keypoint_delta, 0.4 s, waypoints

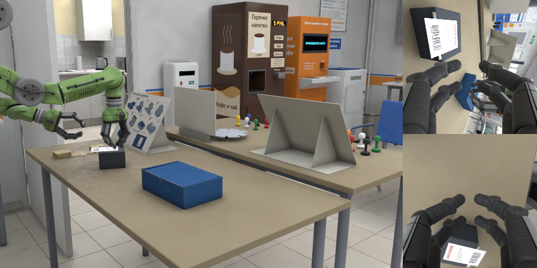R -333 368 1489, 0 100 0, -83 0 -56, 12, tips 18 -14 147, 18 14 147, -18 14 147, -18 -14 147. L -503 333 1599, 91 37 21, 36 -93 9, 24, tips 18 20 146, 18 -20 147, -18 -20 146, -18 20 147. Base. Camera 510, 0 22 98, 100 0 0

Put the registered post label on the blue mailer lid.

R501501499496499497504499503t500500500i500500500m500500500r500500500 L501500499502496500499504500t500500500i500500500m500500500r500500500 B479540512
